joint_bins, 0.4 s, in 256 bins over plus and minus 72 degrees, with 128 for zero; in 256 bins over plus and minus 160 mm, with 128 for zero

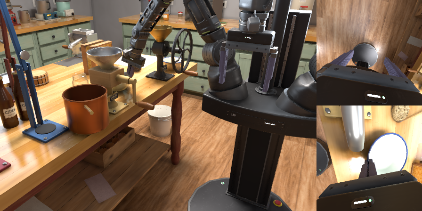R joints 39 6 -56 116 24 25 -123, 55 -677 926, 5 -29 -95, 16 -94 30, 3. L joints -70 19 -34 97 -6 79 38, 390 -16 1154, 0 0 -100, 0 -100 0, 110. Torso joints 591. Camera 1106 127 1427, -77 -45 -45, -51 86 0

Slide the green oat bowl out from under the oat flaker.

148 153 138 95 149 147 120 1 128 128 128 128 128 128 128 255 128
